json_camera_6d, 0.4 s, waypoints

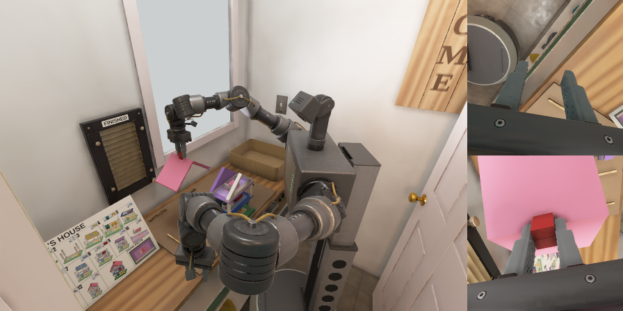R -248 -7 1071, 1 88 48, 82 27 -51, 24. L -113 386 722, 1 88 48, -98 -9 17, 40. Base. Camera 924, -1 -88 -48
{"right": {"position": [-0.248, -0.007, 1.071], "rotation": [0.573, -0.395, 0.718, 0.819, 0.267, -0.507], "gripper": 0.024}, "left": {"position": [-0.113, 0.386, 0.722], "rotation": [-0.194, 0.473, -0.859, -0.981, -0.086, 0.174], "gripper": 0.040}, "base": [0.000, 0.000, 0.000]}

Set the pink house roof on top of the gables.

{"right": {"position": [-0.104, -0.046, 1.054], "rotation": [0.587, -0.391, 0.709, 0.809, 0.267, -0.523], "gripper": 0.014}, "left": {"position": [-0.113, 0.386, 0.723], "rotation": [-0.194, 0.472, -0.860, -0.981, -0.087, 0.173], "gripper": 0.040}, "base": [0.000, 0.000, 0.000]}
